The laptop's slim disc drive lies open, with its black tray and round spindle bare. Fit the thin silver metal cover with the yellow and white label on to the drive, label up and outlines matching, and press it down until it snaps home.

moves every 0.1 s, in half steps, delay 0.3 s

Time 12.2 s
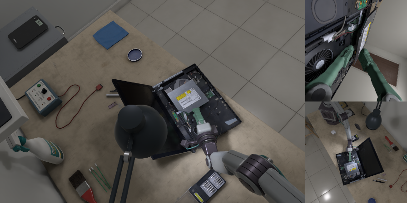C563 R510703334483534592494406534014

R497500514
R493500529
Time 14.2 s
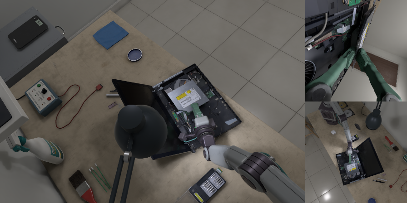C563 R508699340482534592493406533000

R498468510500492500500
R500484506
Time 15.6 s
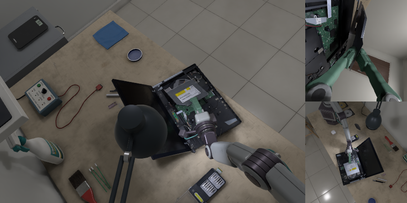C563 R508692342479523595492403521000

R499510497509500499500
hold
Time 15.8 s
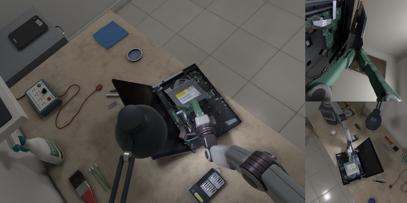C563 R508695341479516596493401515000

R500500500
hold
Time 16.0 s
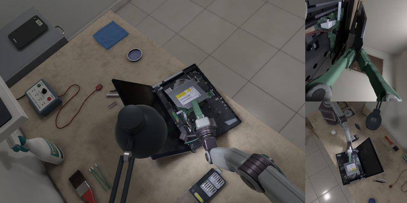C563 R508696341479513597493401511000

hold
R502500501494500498500
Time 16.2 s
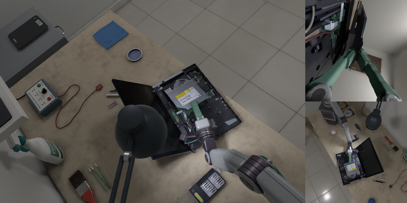C563 R508696341479512597492401511000

R502500501488500497500
R500500500486500497500
R500502500484500496500
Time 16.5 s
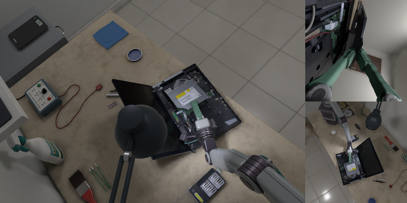C563 R508696341479515596491401514000

R500500500484500496500
R502500501484500496500
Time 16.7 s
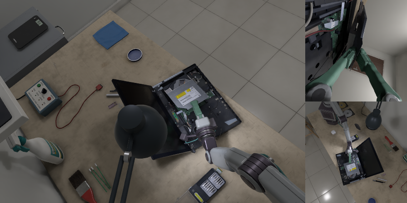C563 R508696341479521596490402519000

R503502499485500494500
R503500499485500494500
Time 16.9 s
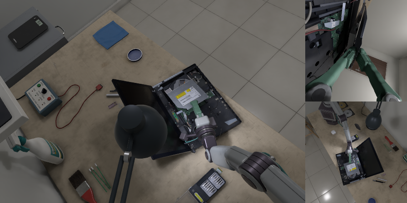C563 R508696341479525594489403523000

R501502498484500496500
R500500500486500497500
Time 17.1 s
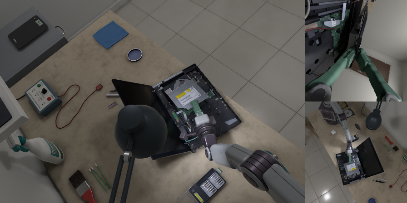C563 R508697341480532592486406530000

hold
hold
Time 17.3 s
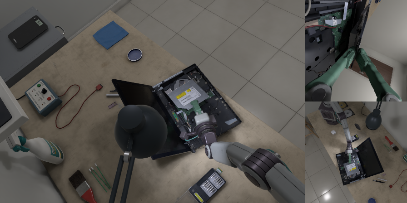C563 R508697341480536591485407534000

hold
R502506494500502504500
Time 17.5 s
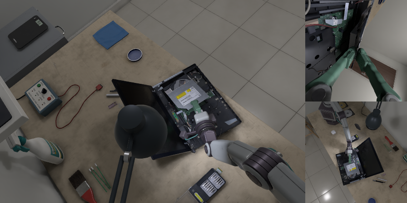C563 R508696341481539590484408537000

R502512490501502507500
R501514487503504508500
R501514487503504508500
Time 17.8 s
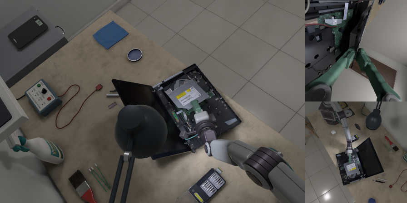C563 R508696341480539590485408536000

R502512490501502507500
R500512494502502505500
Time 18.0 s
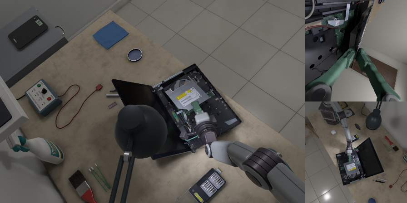C563 R509698339480537591488407536000

R500510496
R501510498501500503500
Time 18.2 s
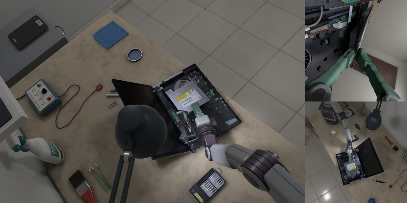C563 R509700338481536591491407534000

R502510501
R502510501502500501500
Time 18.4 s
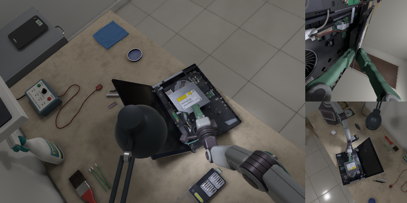C563 R509701338481534592493406533000

hold
hold
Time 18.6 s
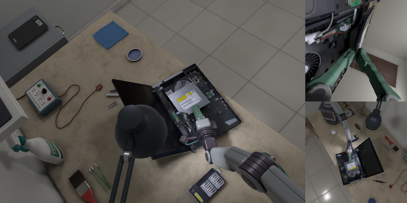C563 R509702337480533592494406533000

hold
R500490500
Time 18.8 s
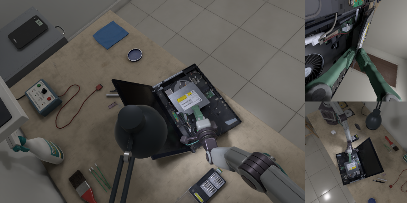C563 R509703338480532593494405532000

R499476502496500499500
R499470504
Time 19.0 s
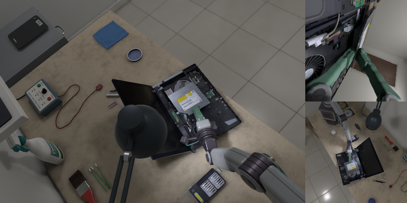C563 R509703338480532593494405532000

R500474506496500500500
R500484504
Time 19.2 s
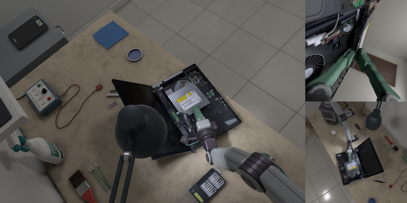C563 R509701338480533592493405532000

R499494502500500500500
hold
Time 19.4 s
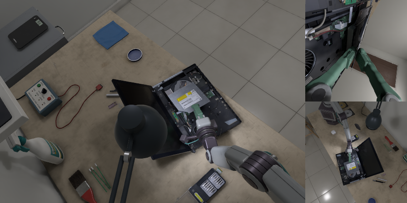C563 R509698338480534592493406533000

hold
R499490502
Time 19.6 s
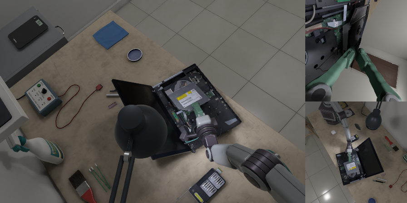C563 R509696338480535592493406534000

R498480506
R497474507
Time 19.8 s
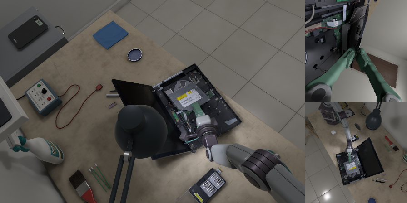C563 R509696338480534592493406534000

R498474506
R493476506500504500500
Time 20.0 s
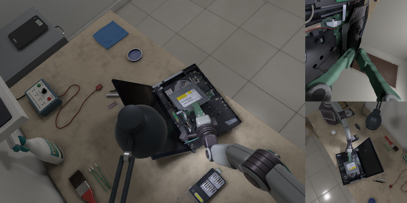C563 R509695339480534592493406534000

R490484504500506500500
R490492503
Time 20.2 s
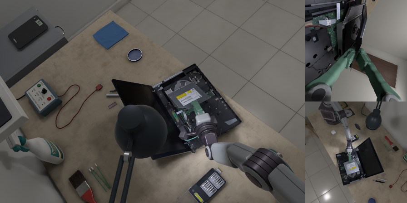C563 R508691340480535592493406534000

R497498501502502501500
hold
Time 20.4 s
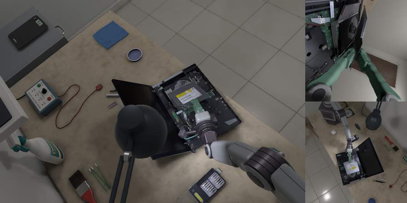C563 R508690340482535592494406534000

hold
R500510500
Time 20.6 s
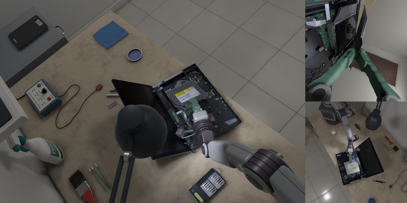C563 R507689340483535592494406534000

R501522498
R501528496
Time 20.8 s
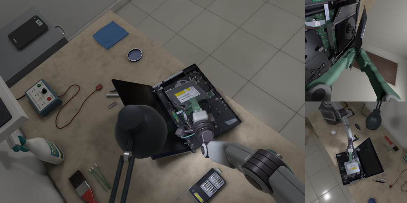C563 R507689340483534593494406533000

R502528494
R502526494
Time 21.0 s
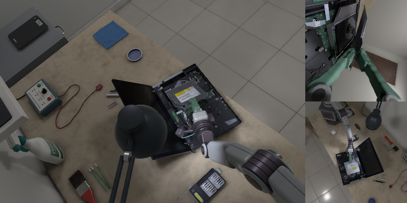C563 R507692340483534593494406533000

R500526494
R500526496498500499500
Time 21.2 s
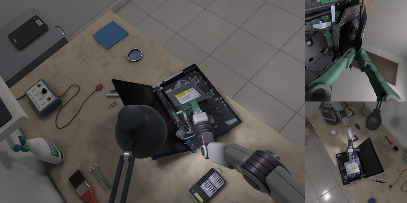C563 R507694340483534593494406533000

R501526496
R501516498
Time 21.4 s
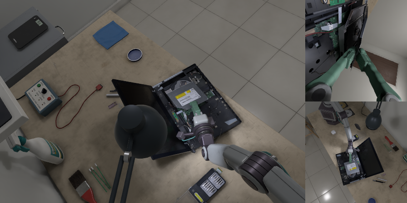C563 R507697339483534593494406533000

hold
hold
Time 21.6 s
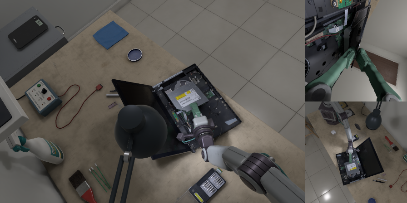C563 R507699339483534593494406534000

R500502500500500500510
R500502500500500500508
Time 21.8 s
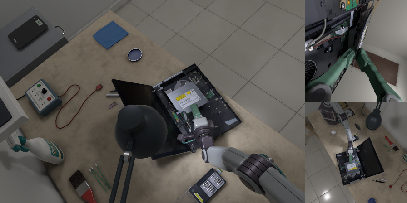C563 R507701339483534593494406533000

hold
hold
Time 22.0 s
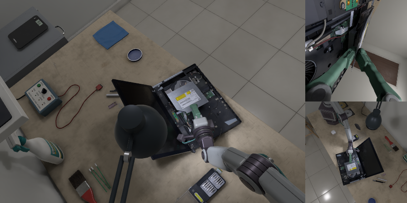C563 R507701339483534593494406534002

R500500500
R500506500
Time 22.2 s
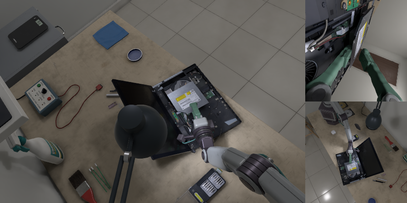C563 R507701339483534593494406533014

R501512498
R504508489
